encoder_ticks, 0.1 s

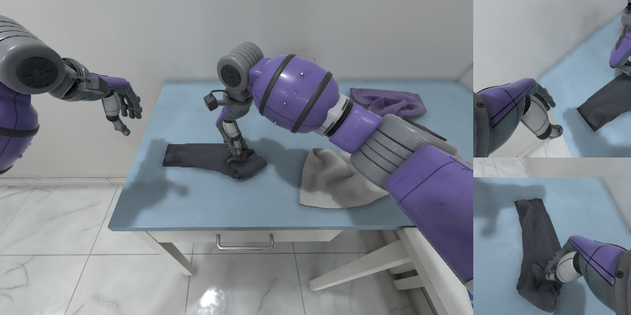R joints 95 13 -66 79 60 -95 20, 519 -2 857, -40 -31 -86, 69 52 -51, 0, tips 15 41 125, 22 50 126, 4 49 126, -13 47 122. L joints 69 51 -26 118 49 -90 34, 526 244 953, 0 0 -100, -100 9 0, 40, tips 15 -19 124, 21 -74 126, 4 -75 125, -13 -75 121. Torso joints 391. Base. Head 0 52. Camera 174 0 1264, 62 0 -78, 0 -100 0
3129,2195,1292,2941,2734,968,2278,0,15,41,125,22,50,126,4,49,126,-13,47,122,2833,2628,1754,3392,2600,1019,2429,40,15,-19,124,21,-74,126,4,-75,125,-13,-75,121,391,0,0,2048,2047,2636

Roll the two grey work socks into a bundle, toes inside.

3127,2192,1292,2932,2735,971,2272,0,19,75,107,18,30,116,5,39,121,-13,48,122,2833,2629,1755,3392,2601,1020,2429,40,15,-19,124,20,-74,126,4,-75,125,-13,-75,121,391,0,0,2048,2047,2635
